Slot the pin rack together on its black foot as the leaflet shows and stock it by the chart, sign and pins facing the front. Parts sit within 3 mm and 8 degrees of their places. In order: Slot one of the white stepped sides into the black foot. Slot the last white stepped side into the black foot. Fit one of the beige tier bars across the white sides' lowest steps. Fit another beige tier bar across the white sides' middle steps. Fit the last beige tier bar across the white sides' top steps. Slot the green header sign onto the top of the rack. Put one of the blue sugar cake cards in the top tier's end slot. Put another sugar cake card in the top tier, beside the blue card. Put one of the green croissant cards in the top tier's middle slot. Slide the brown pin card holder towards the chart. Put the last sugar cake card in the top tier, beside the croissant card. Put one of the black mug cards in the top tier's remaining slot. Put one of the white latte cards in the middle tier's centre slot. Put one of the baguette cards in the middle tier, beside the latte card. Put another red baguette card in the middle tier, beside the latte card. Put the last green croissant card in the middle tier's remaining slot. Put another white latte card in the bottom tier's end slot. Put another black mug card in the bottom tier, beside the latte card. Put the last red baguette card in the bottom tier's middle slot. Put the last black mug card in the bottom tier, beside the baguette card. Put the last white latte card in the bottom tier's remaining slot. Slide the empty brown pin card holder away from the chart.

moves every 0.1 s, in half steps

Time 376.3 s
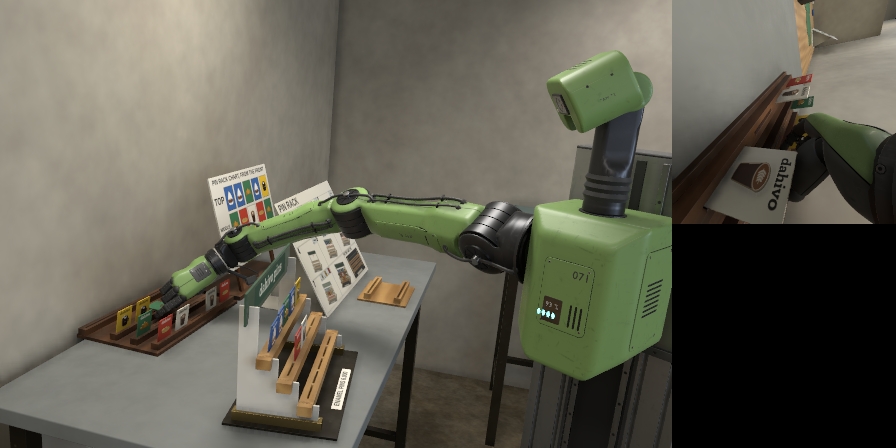C513 R413630571433569527463500407029t520514625i521582626m505535576r491533567e516567565

hold
hold
hold
Rt500507500i500501500
Ri500488499
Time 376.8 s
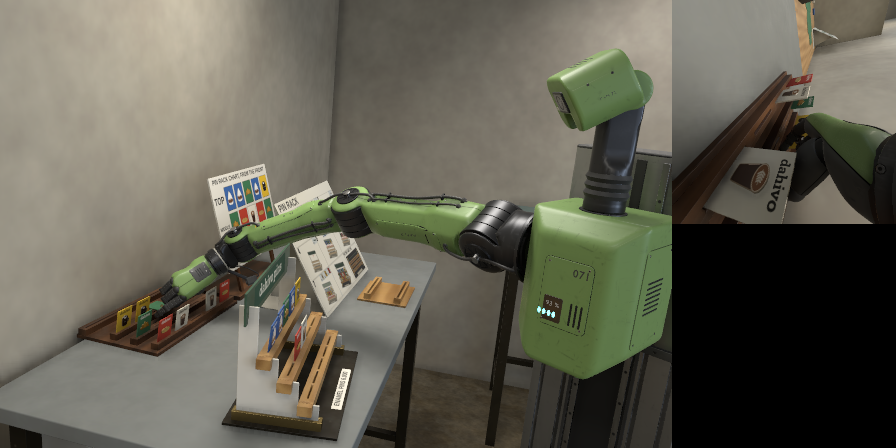C513 R413630571433569527463500407027t520516625i521582626m505535576r491533567e516567565

hold
hold
Rt500501500
hold
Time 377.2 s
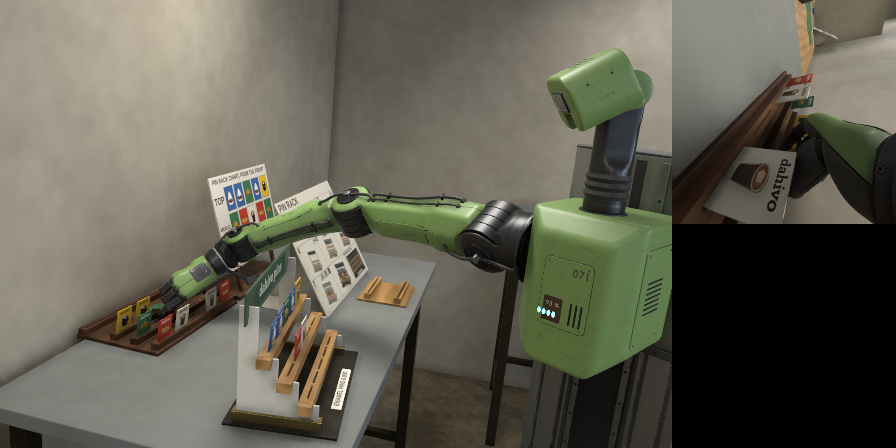C513 R413630572433569527463500407016t520521625i521570625m505535576r491533567e516567565

hold
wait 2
Rt500493500i500510501
Ri500511501
hold
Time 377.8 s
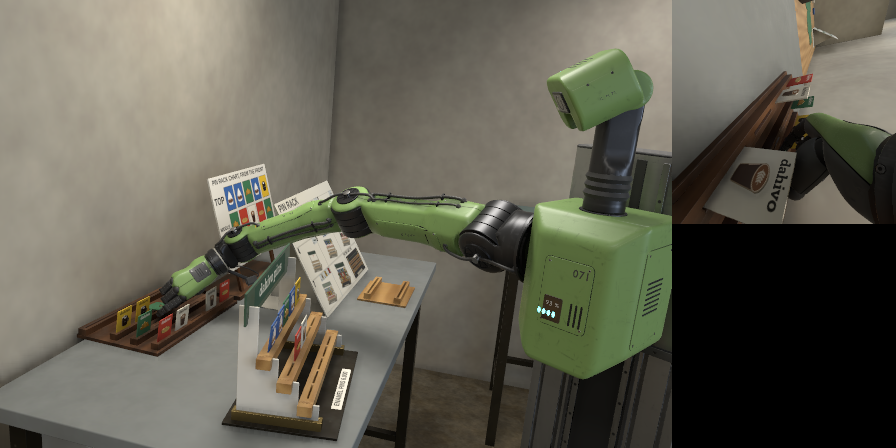C513 R413630571433569527463500407025t520516625i521578626m505535576r491533567e516567565

hold
Ri500502500
Ri500503500
Ri500503499
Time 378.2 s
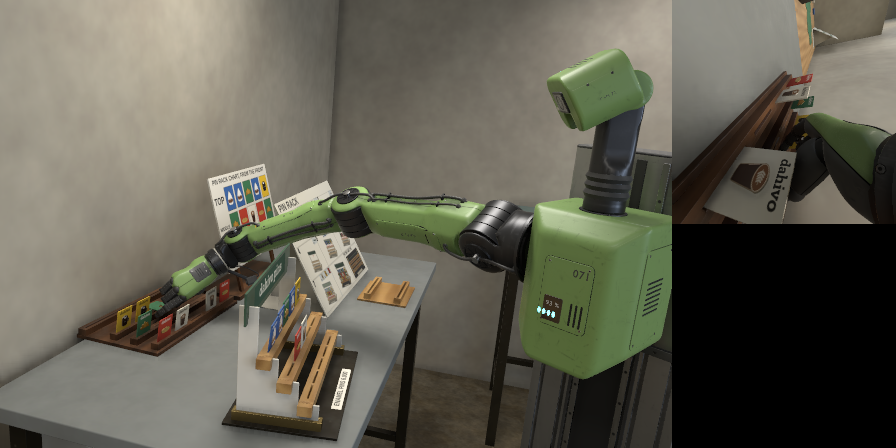C513 R413630571433569527463500407029t520514625i521582626m505535576r491533567e516567565

Ri499503499
Ri499500500
Ri500498501
Ri501497501
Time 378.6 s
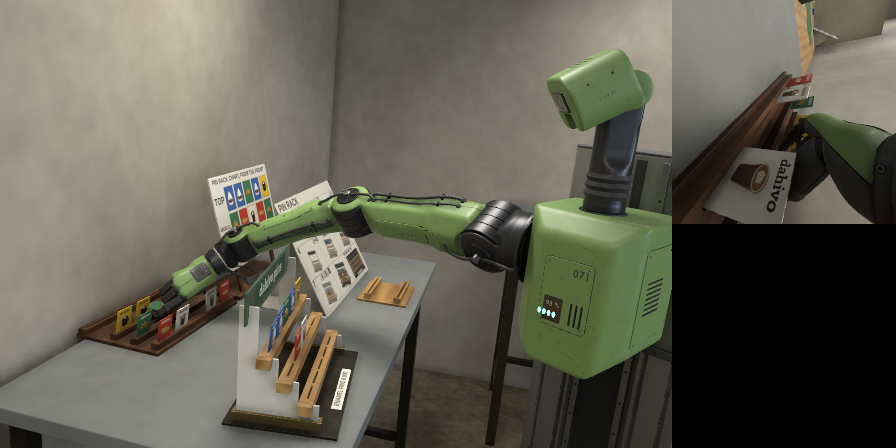C513 R413630571433569527463500407030t520514625i521583626m505535576r491533567e516567565

Ri501495501
Ri500497500
Ri499500500
Ri499502499
Ri499505498
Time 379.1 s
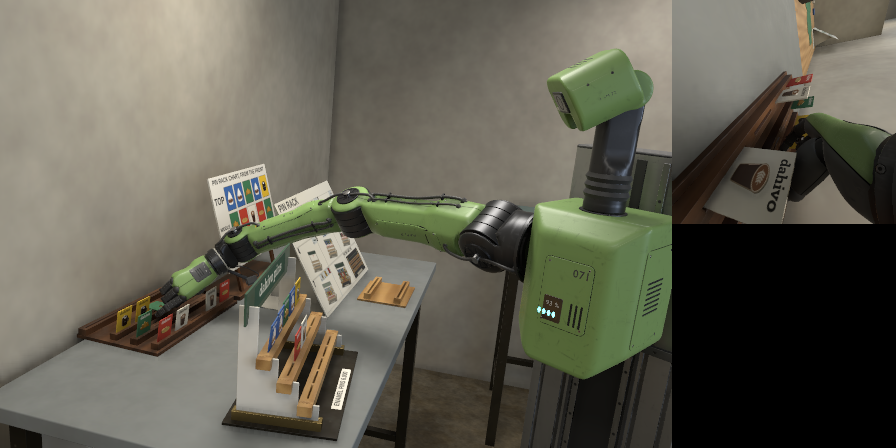C513 R413630571433569527463500407028t520514625i521581625m505535576r491533567e516567565

R504494500497498494500i499506498
R508488497494498487500i500503500
R509482495492498483500i500499501
R511480495492498483500i501497501
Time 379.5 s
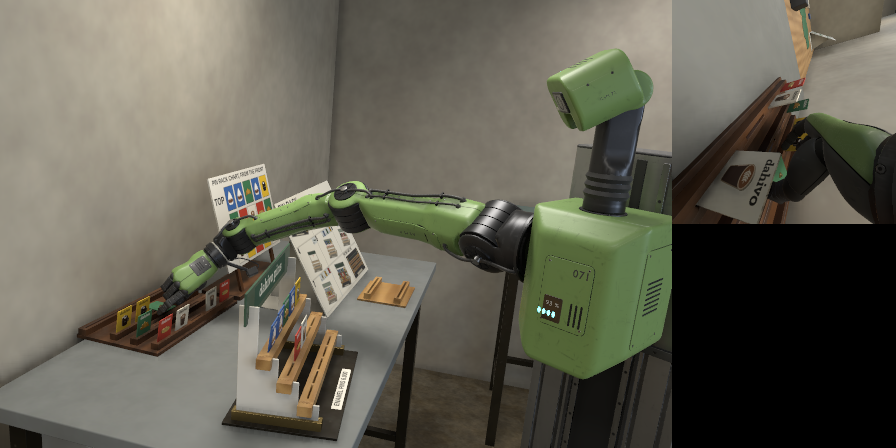C513 R415628571439576523464499407030t520514625i520584625m505535576r491533567e515564564

R513482494492498483500
R511484495494498485500
R508488497497498490500i500499500
hold
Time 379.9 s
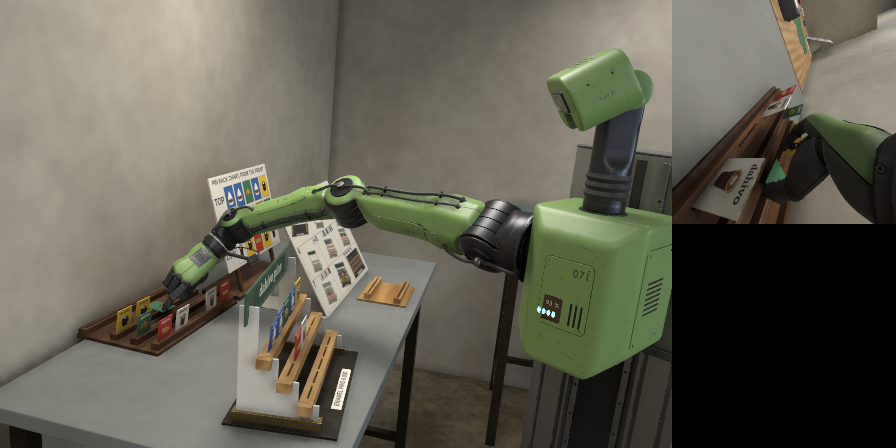C513 R417625570446582519465499406029t520514625i521582625m505535576r491533567e513561562

hold
hold
R494508499503502506500
R490516499505504511500
R490518501505506511500
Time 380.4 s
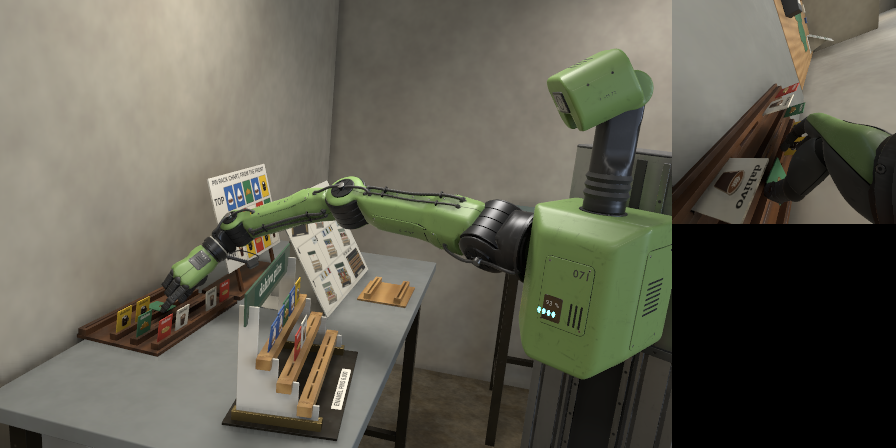C513 R416627570443579522464500407029t520514625i521582625m505535576r491533567e513562563

R490514501505506509500
R490512501505504511500
R492512503506502513500
R496508502503500510500
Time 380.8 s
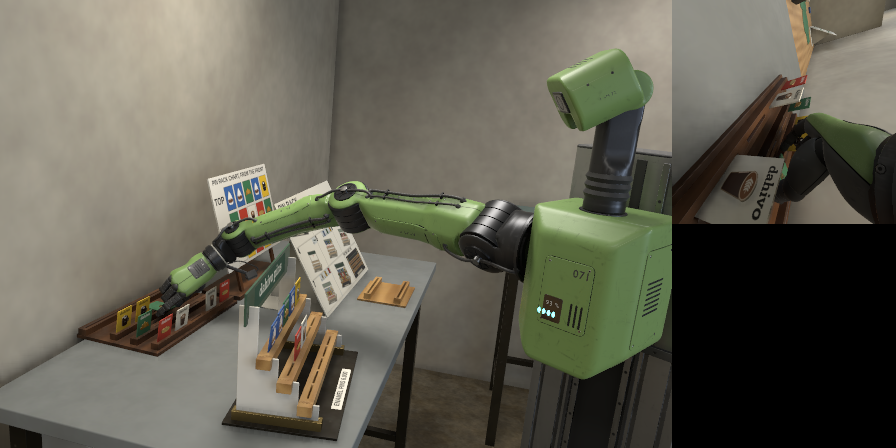C513 R414630571437573527461500408029t520514625i521582625m505535576r491533567e515564564

hold
hold
hold
R500500500t500505500i500495500
hold
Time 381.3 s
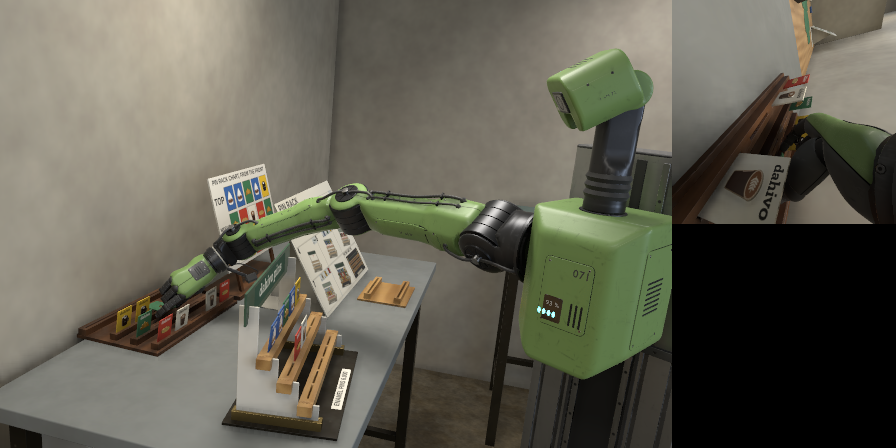C513 R413630571436572527461500408027t520515625i521580625m505535576r491533567e516565565

hold
hold
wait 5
Rt500498499i500502500
hold
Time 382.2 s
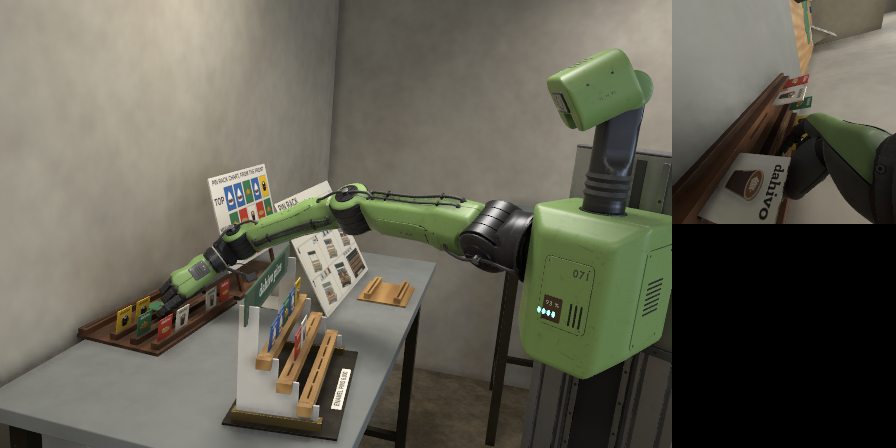C513 R413630571436572527461500408023t520518625i521577625m505535576r491533567e516565565

Rt500498500
hold
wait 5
R498498500
R498496500
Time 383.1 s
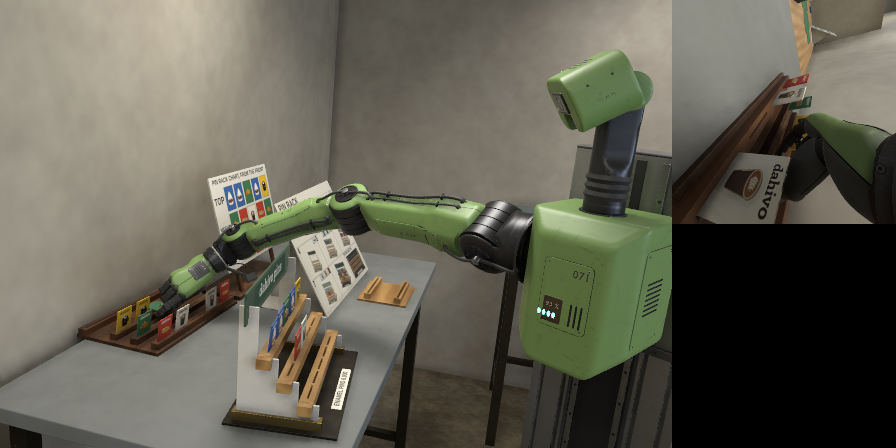C513 R413630571436572527461500408025t520516625i521579625m505535576r491533567e515565565

hold
hold
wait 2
Rt500504500i500496500
hold
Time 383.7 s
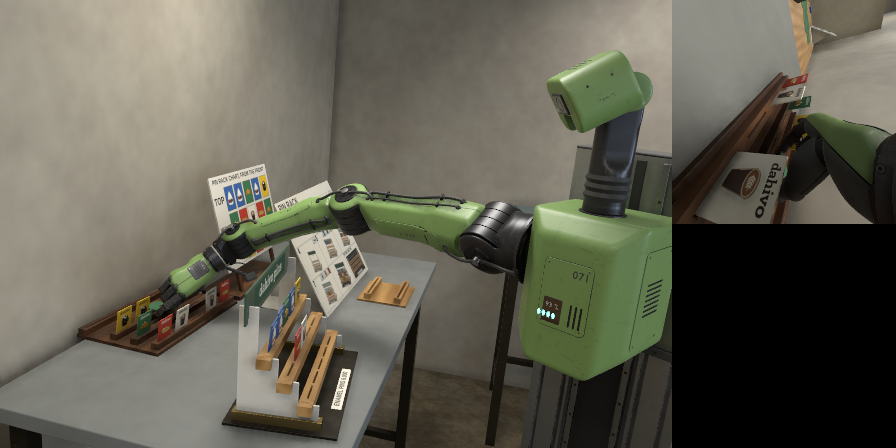C513 R413629571436572527461500408024t520517625i521578625m505535576r491533567e515565564

hold
R500498500t500502500
Rt500504499i500497500
Rt500505499
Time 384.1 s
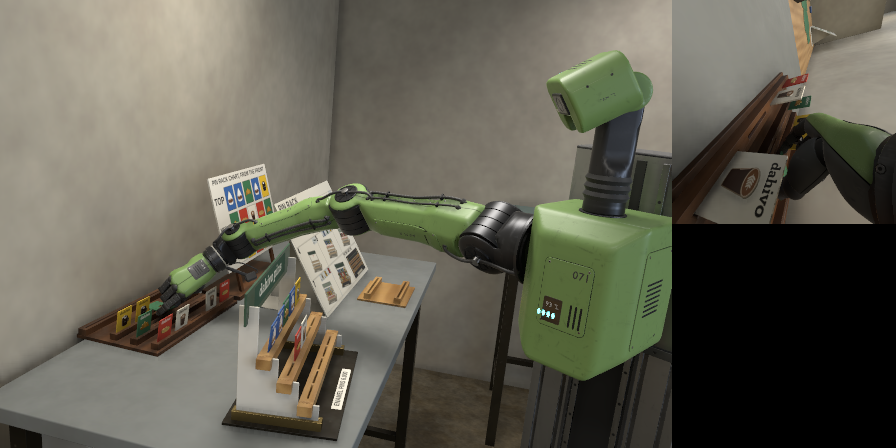C513 R413629571436572527461500408021t520519625i521576625m505535576r491533567e515565564

Rt500506499i500495501
Ri499494500
Ri499493499
hold
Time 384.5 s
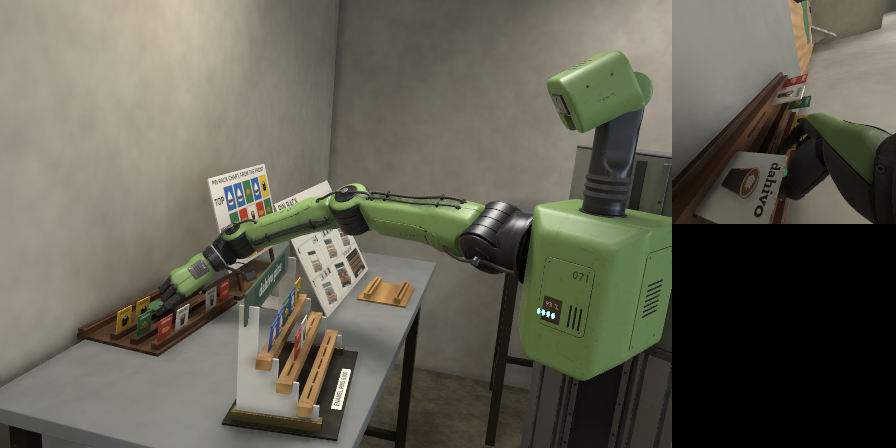C513 R413629571436572527461500408020t520520624i521575626m505535576r491533567e515565564

hold
R502496498500500498500
R504490498497500494500
R506484499497498490500
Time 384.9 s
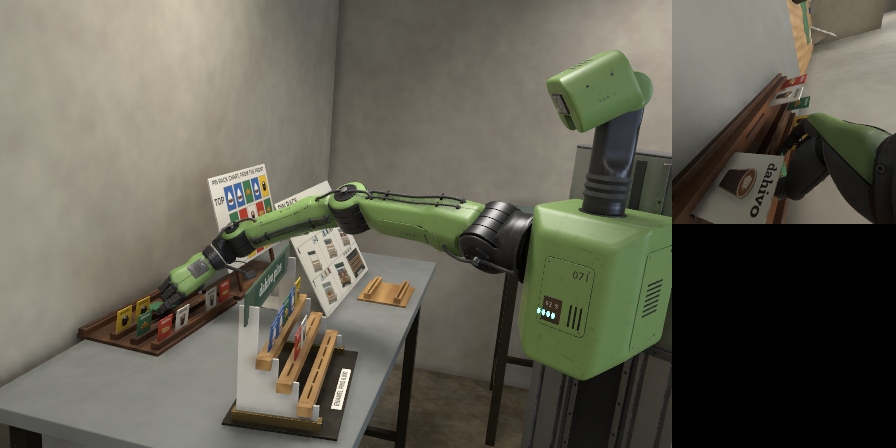C513 R413629571438574526461500408020t520520625i520575626m505535576r491533567e515564564

R504478500495498489500
R502472498495498489500
R500466498495500489500
R502460500497500490500
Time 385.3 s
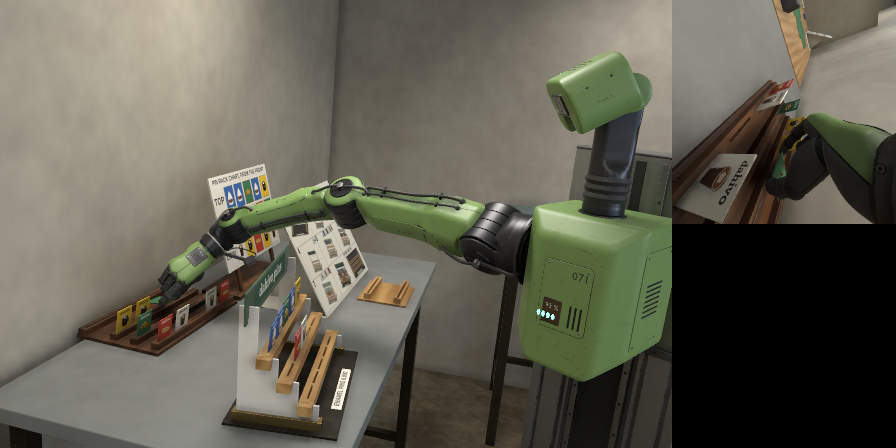C513 R414623570444580522462499407020t520520625i520575626m505535576r491533567e512560561

R500456498495500493500
R486444484490500499500
R472434471487502508500
R469426464485502512500
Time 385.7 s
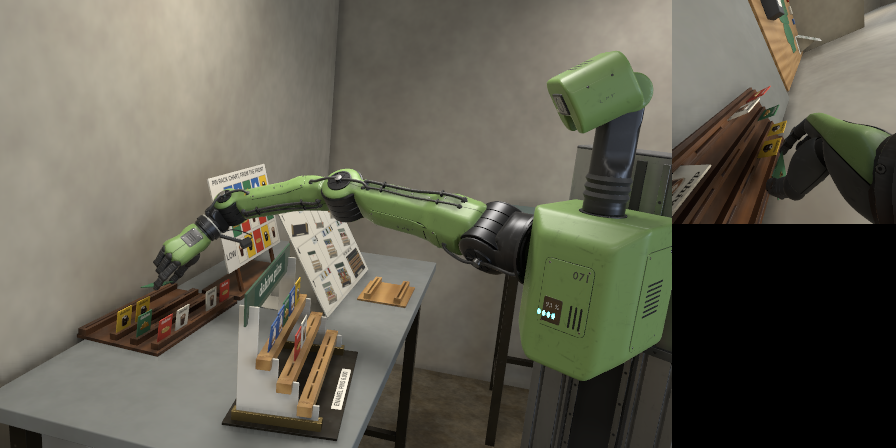C513 R411611567444581517462493408020t520520625i520575626m505535576r491533567e510556559

R475424461483500510500
R486430453481496506500
R496436448480490500500
R511452444481484492500
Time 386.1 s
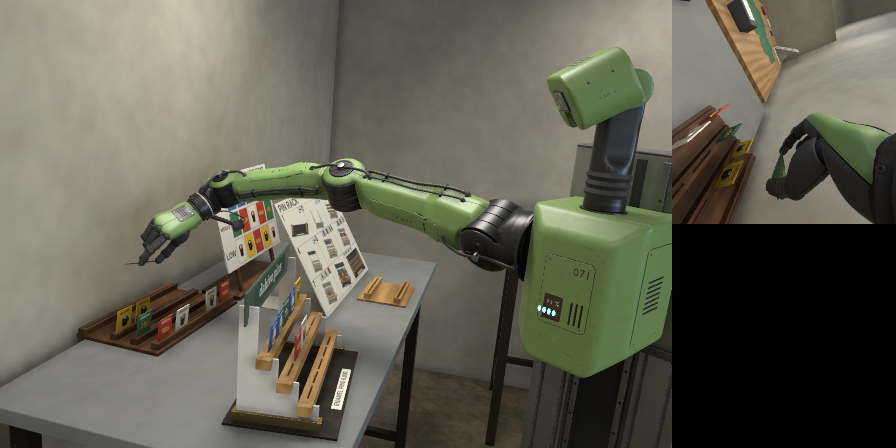C513 R407596557440580504465479409020t520520625i520575626m505535576r491533567e510551558

R525468444482480486500
R534476447484480484500e497490494
R538476451486480482500
R542470450488478481500
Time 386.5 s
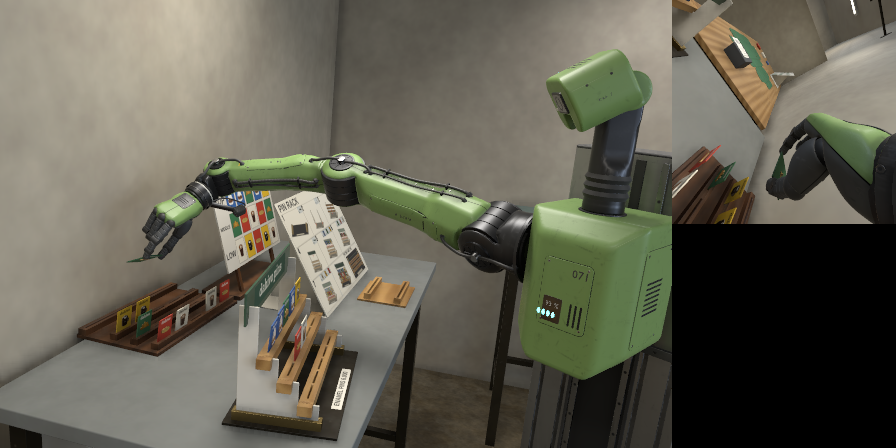C513 R414590545451586486476472407020t520520625i520575626m505535576r491533567e509547556

R545470454487480479500
R543462458487480479500
R547460460487480477500
R550454464489480477500
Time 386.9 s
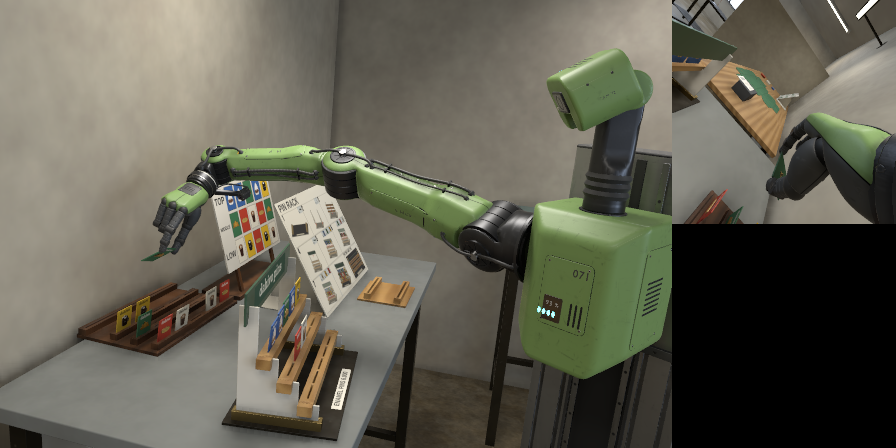C513 R424582535468590472485466407020t520520625i520575626m505535576r491533567e509544555

R552450465491480477500
R552446467491480477500
R555442469493482477500
R555442471495482476500
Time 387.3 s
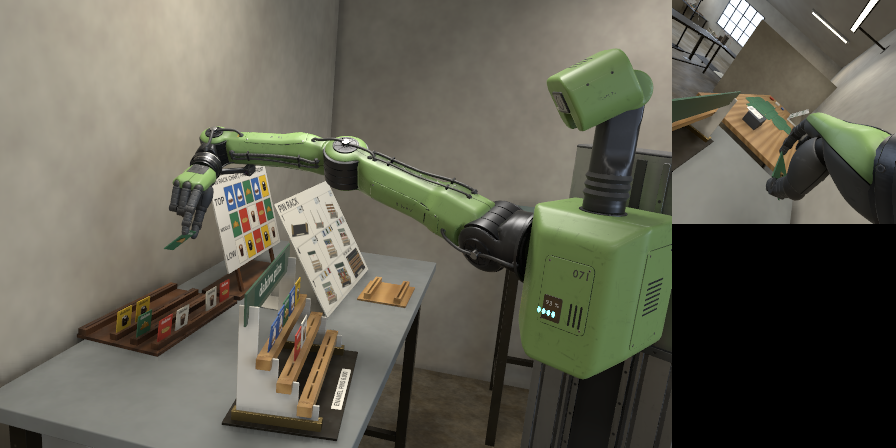C513 R436571527488592463493462408020t520520625i520575626m505535576r491533567e509538553

R553446473497482478500
R542458479498486482500
R527474487499492488500
R513488494
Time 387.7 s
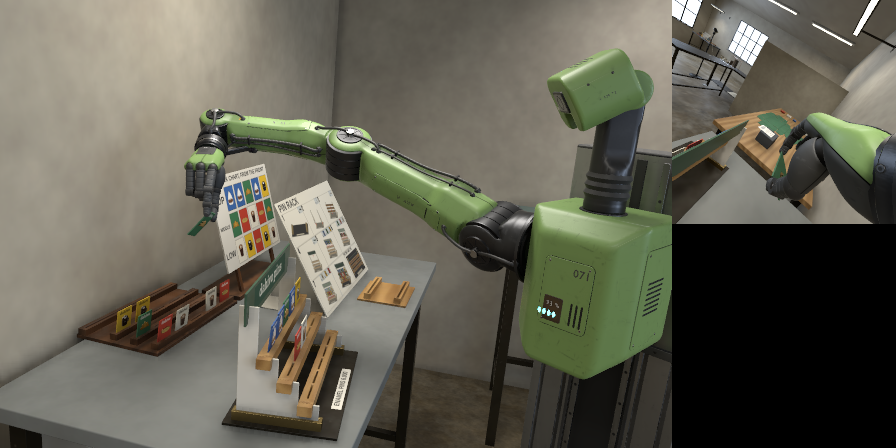C513 R445561523504592461497461408020t520520625i520575626m505535576r491533567e510534552

hold
hold
R502502498500500500500
B499500501
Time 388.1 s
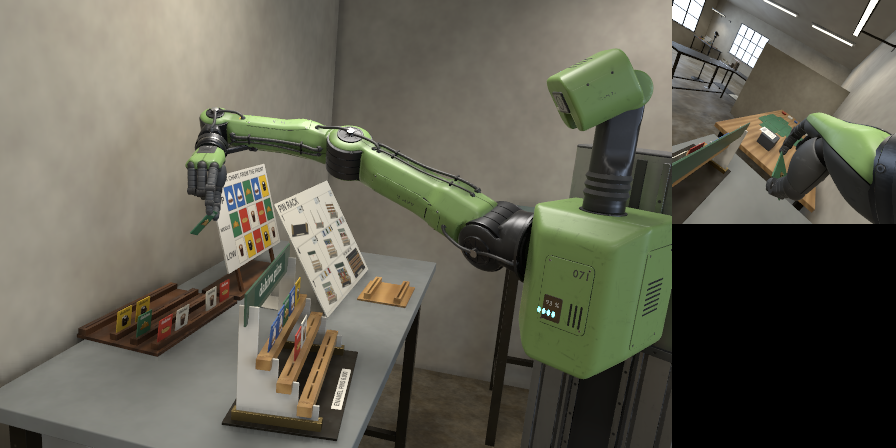C513 R446561523505592461497461408020t520520625i520575626m505535576r491533567e510533552

B492500509
B478500525
B463499542
R508494501 B452498555
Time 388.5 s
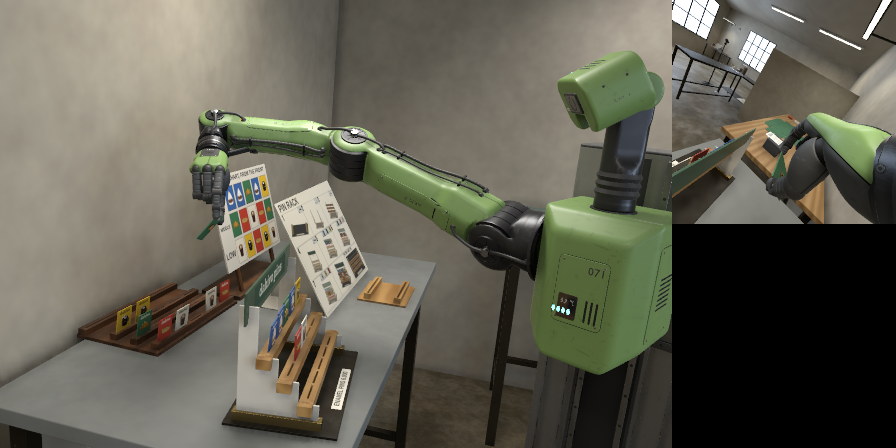C513 R451561515509592462505461408020t520520625i520575626m505535576r491533567e512534550

B445497562
R500500498 B443497564
B446497560
R500500500 B454498551
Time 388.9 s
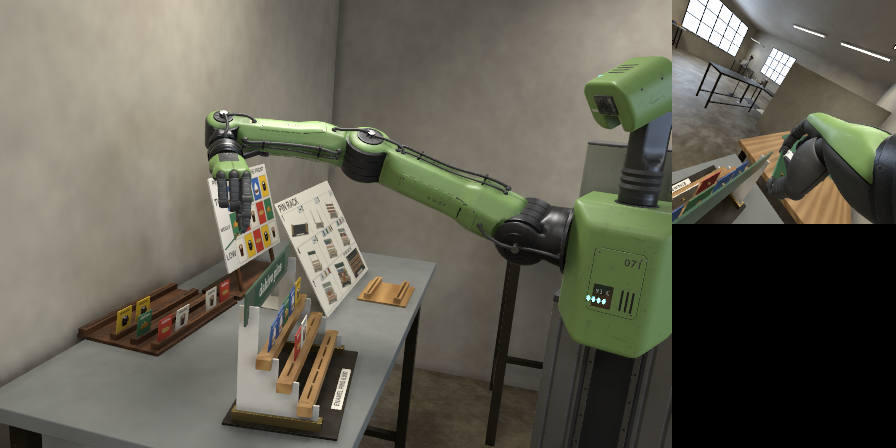C513 R465561501515592464522461411020t520520625i520575626m505535576r491533567e518533547

B467498537
R498502500500500500500 B482499520
B493499502
R496502499 B494500486
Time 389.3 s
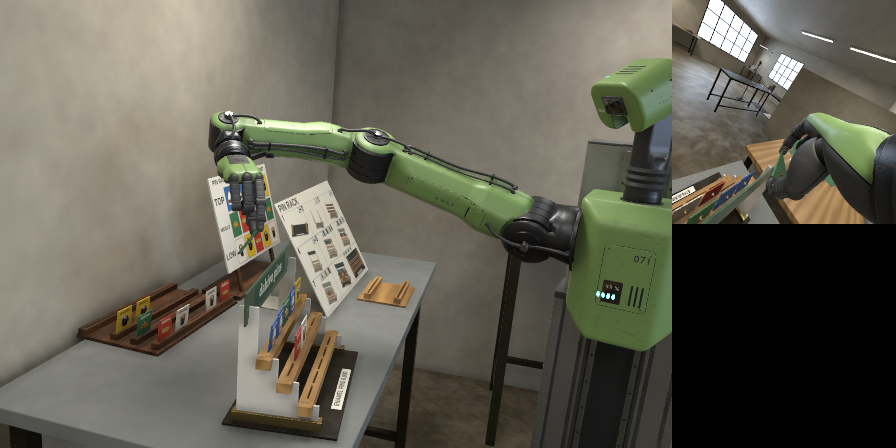C513 R469561499517592465527461412020t520520625i520575626m505535576r491533567e521533546

B489500472
R502496509 B482500460
R505496509 B476501449
R501498504 B471501439
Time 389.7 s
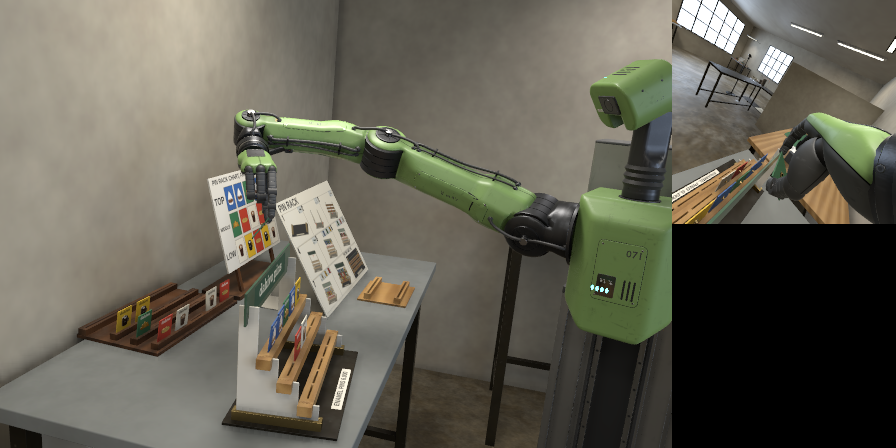C513 R473561529513592463515461409020t520520625i520575626m505535576r491533567e529534566

R502500504 B468502432
B466502427
B465502424
B465502425
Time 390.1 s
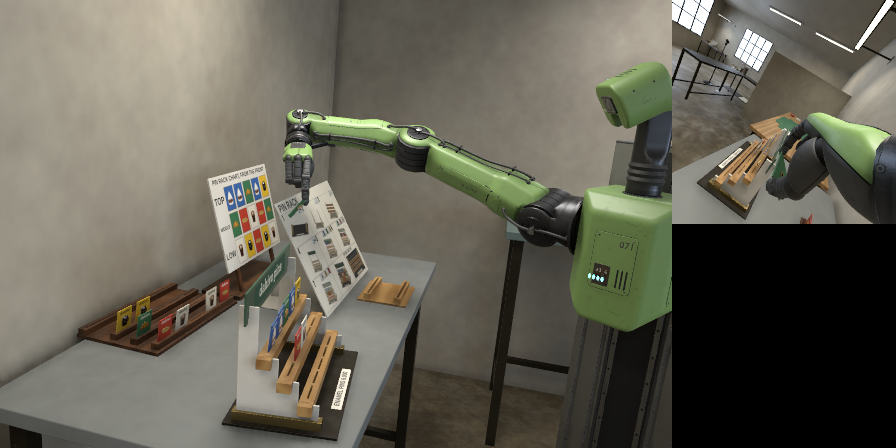C513 R489561578504592461495461408020t520520625i520575626m505535576r491533567e551534600

B466502427
B468502433
B472502440
B476501450
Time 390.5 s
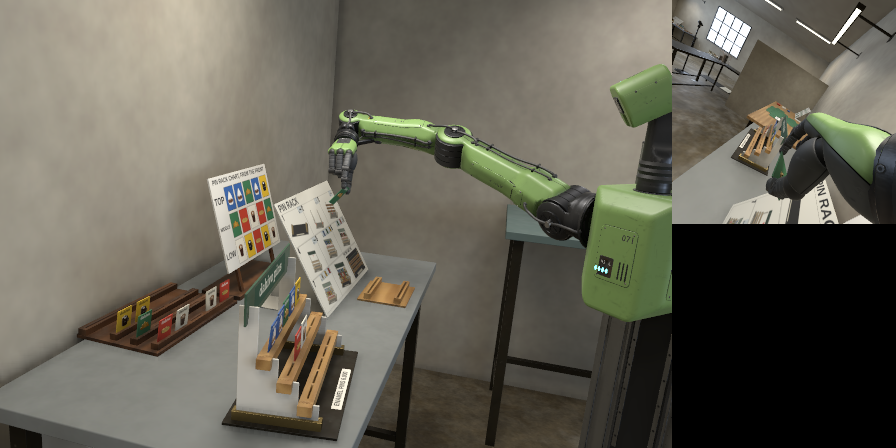C513 R513561618496592460477461411020t520520625i520575626m505535576r491533567e578534629

B482501463
R496500495 B488500476
R495500493 B494500489
R495500493
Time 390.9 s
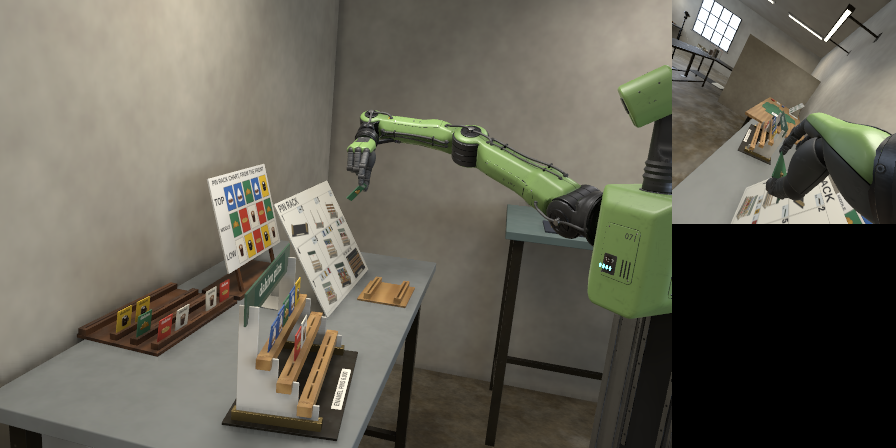C513 R522561629494592461471461413020t520520625i520575626m505535576r491533567e591534638

R498500494
hold
hold
hold
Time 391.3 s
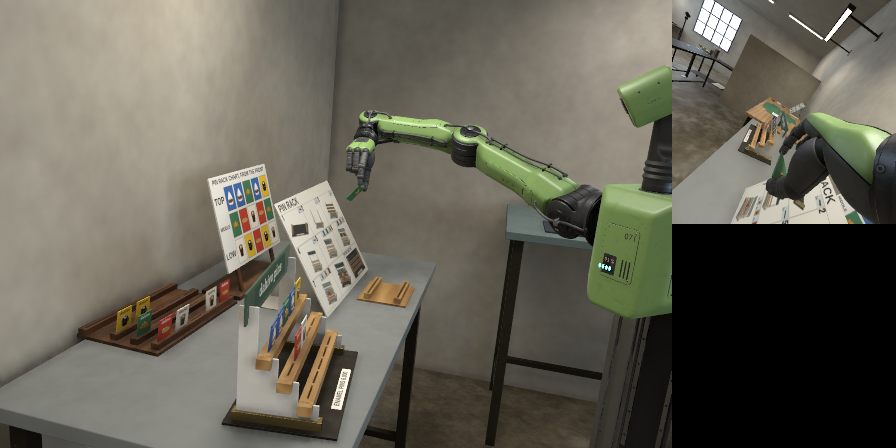C513 R521561628494592461472461412020t520520625i520575626m505535576r491533567e591534638

hold
R504510498500498496500
R510524498500496491500
R516544497499494483500
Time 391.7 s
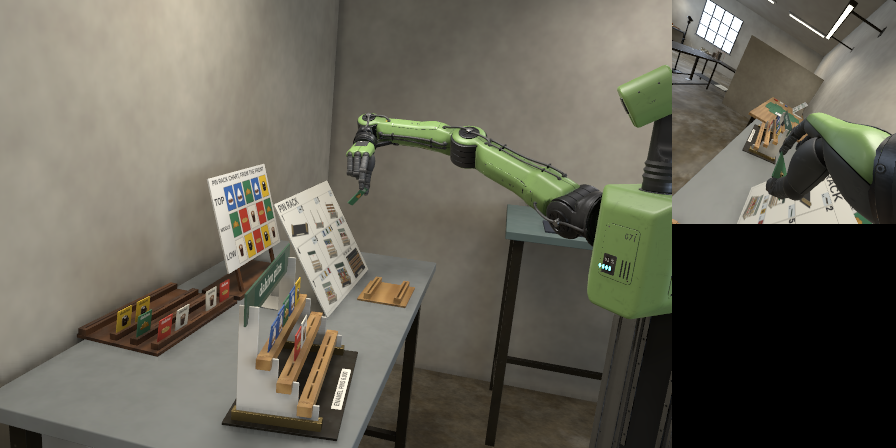C513 R523565628499592461472462412020t520520625i520575626m505535576r491533567e590534638

R524558496499492478500
R529568496500490474500
R532570497501490473500
R533570496501492473500
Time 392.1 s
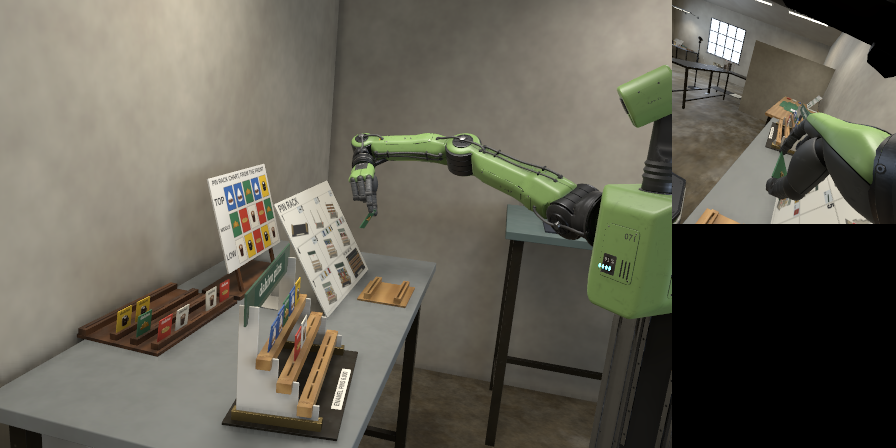C513 R530580627520590462471468410020t520520625i520575626m505535576r491533567e588539638

R533570495503492472500
R534572494503492472500
R534572494503494472500
R535572496504494474500
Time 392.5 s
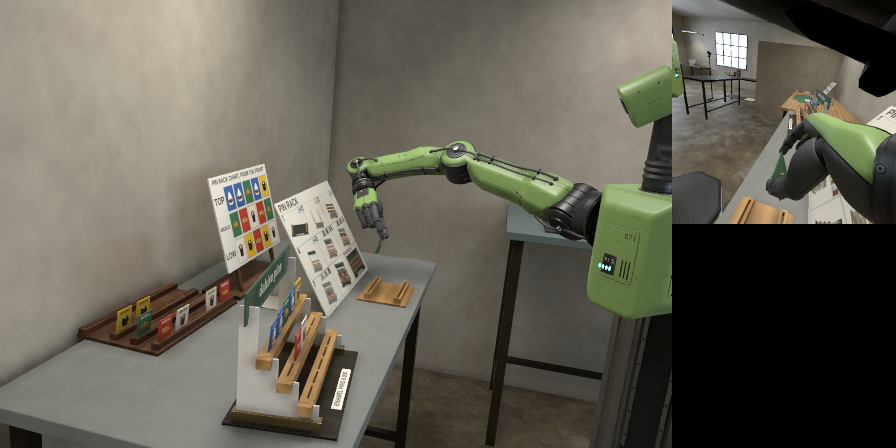C513 R538595626540585465470476408020t520520625i520575626m505535576r491533567e586545638

R537572495505494476500
R536570493505494476500
R536568493508496477500
R530558494507496482500
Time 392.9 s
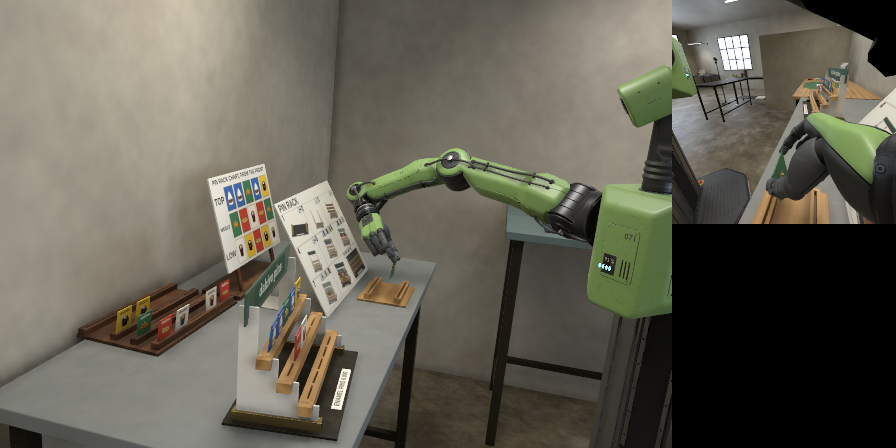C513 R547610625556578470470486406020t520520625i520575626m505535576r491533567e585549638

R524544496505498487500
R518530497505498491500
R512520497502500495500
R506508498501500497500
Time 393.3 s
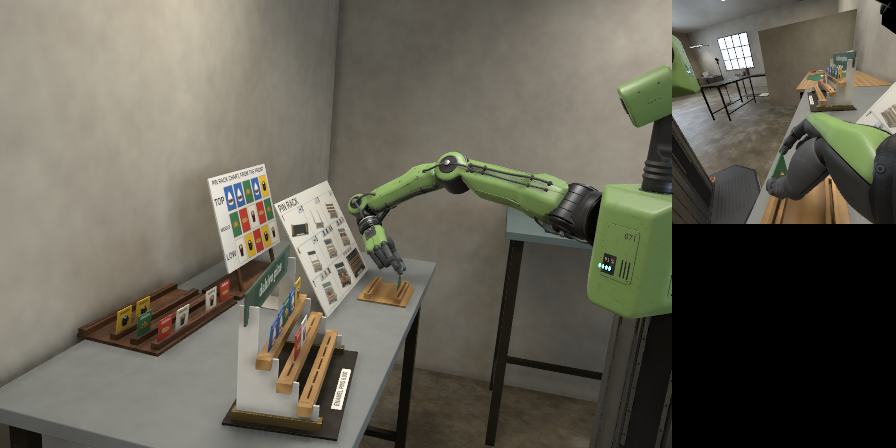C513 R551616625561575473470489405020t520520625i520575626m505535576r491533567e584552637

hold
hold
R502506499502500499500
R504512498506498498500
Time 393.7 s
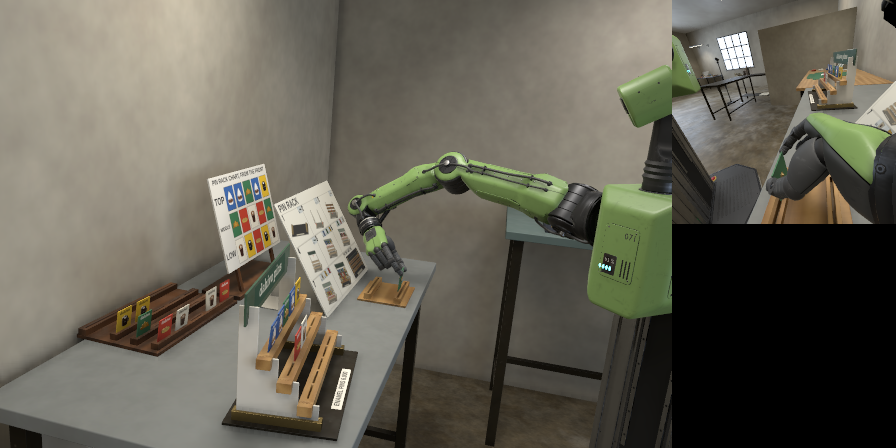C513 R551617625561574474470491405020t520520625i520575626m505535576r491533567e583552637

R504510498
hold
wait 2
R502506499
R504512498
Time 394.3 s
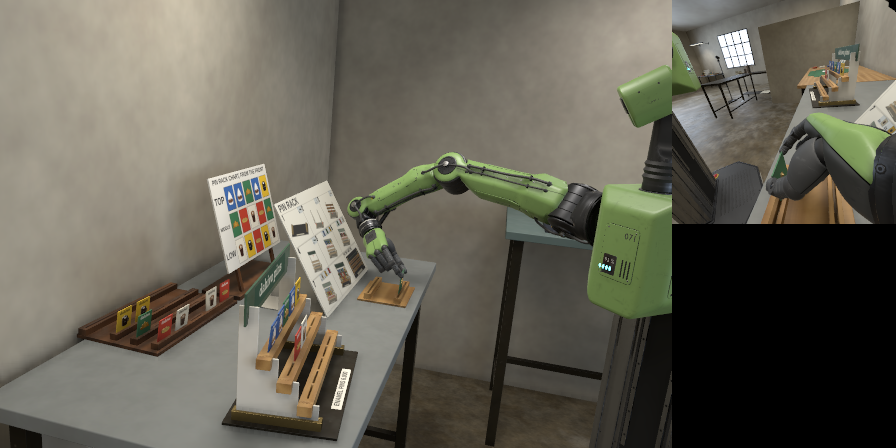C513 R551619625562574475471492405020t520520625i520575626m505535576r491533567e583552636

R504510498
hold
hold
hold
R502504499
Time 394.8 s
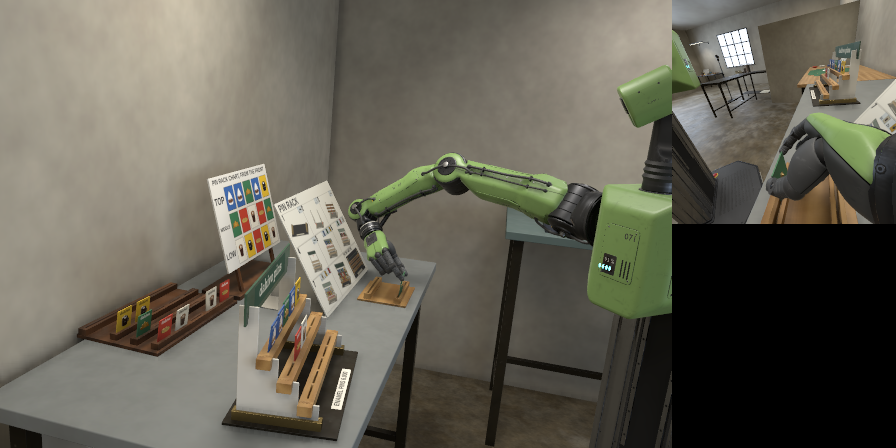C513 R552620624562575475471492405020t520520625i520575626m505535576r491533567e583552637

R502510499501500502500
R502512499
R501510497501500502500
R499508498501500502500
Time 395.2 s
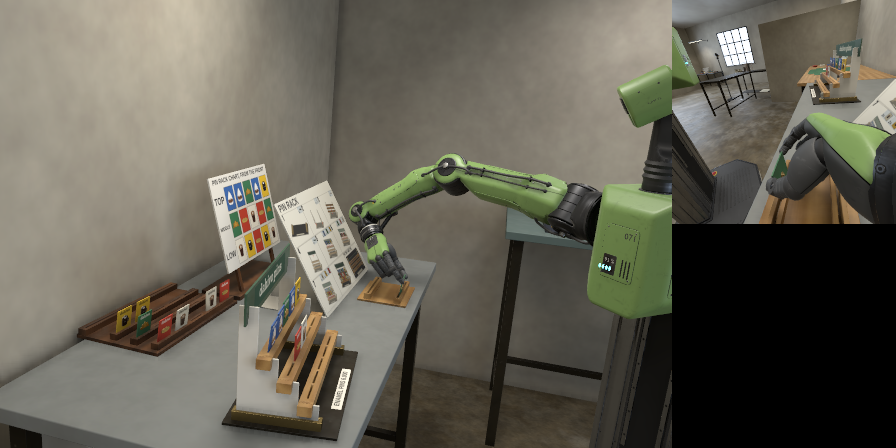C513 R552622624561575476471493405020t520520625i520575626m505535576r491533567e583553637

R500506500
R500504500
hold
hold
Rt503491500i500509500
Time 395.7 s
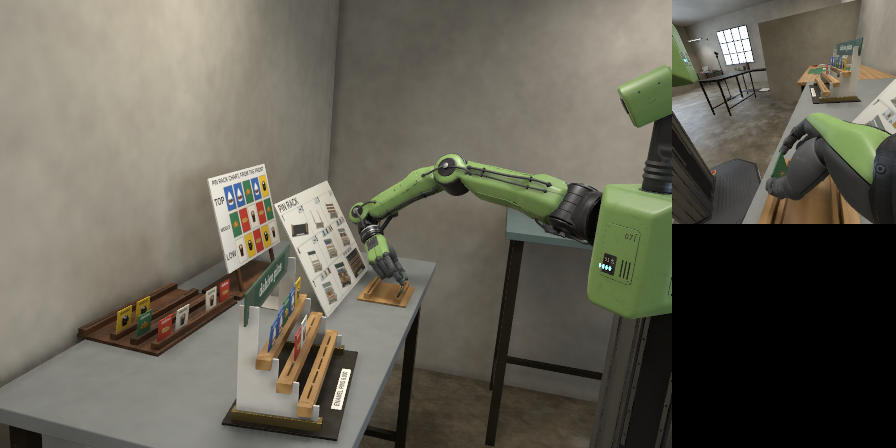C513 R552623624560576476471493405020t520520625i521575626m505535576r491533567e583553637

Rt504486500i500513500
R500500500500500500500t504485499i500514499
Rt499498500i500502500
Rt497505500i500495500
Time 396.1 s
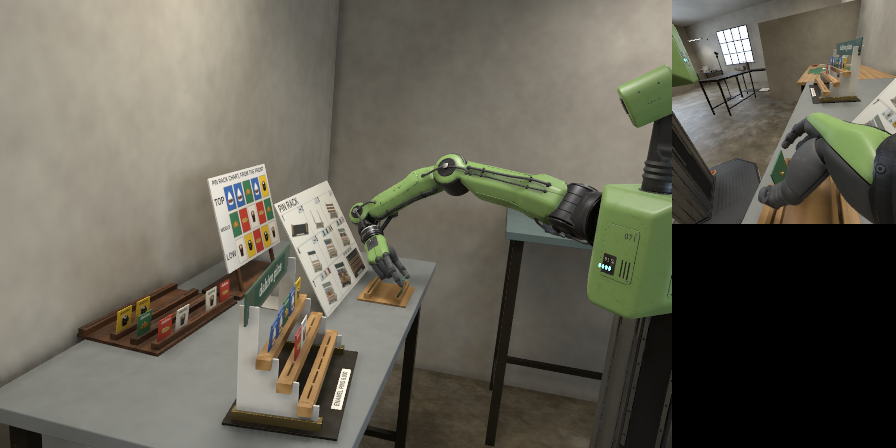C513 R552623624560576476471493405040t524507624i521588625m505535576r491533567e583553637

Rt497507500
Rt498504500i500496500
hold
hold
hold
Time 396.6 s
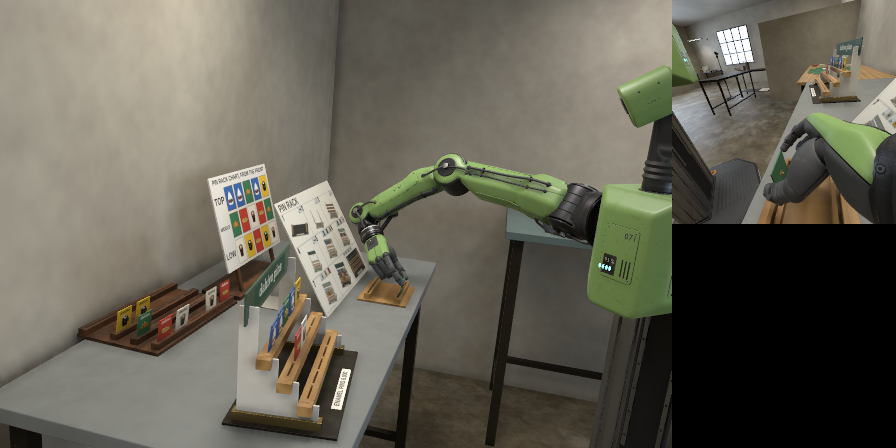C513 R552623624560576476471493405030t520513624i520581626m505535576r491533567e583553637

R500490500499500498500
R498476501498500496500
R496464502496500495500
R496462502495500493500
